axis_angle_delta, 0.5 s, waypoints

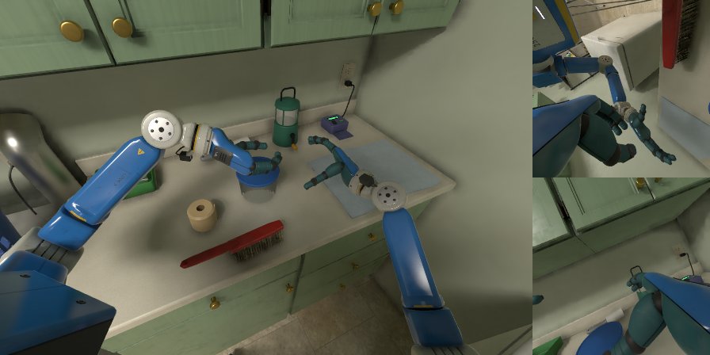R 626 -9 194, 7 96 -27, 96 1 28, 96, tips 15 -31 113, 21 124 112, 4 125 113. L 547 86 271, 76 -60 -26, 65 72 23, 28, tips 15 -25 124, 21 -68 125, 4 -68 125. Base. Camera 135 16 588, 71 13 -69, 18 -98 0

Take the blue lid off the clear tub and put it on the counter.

right position: 3.0 4.8 -4.0; rotation: 0.06 0.36 0.93 1.9; thumb: 0.0 0.0 0.0; index: 0.0 0.0 0.0; middle: 0.0 0.0 0.0
left position: 1.3 3.4 -8.8; rotation: 0.93 -0.34 -0.14 34.7; gripper: 2.8; thumb: 0.0 0.1 0.0; middle: 0.0 0.0 0.0
base: 0.0 0.0 0.0
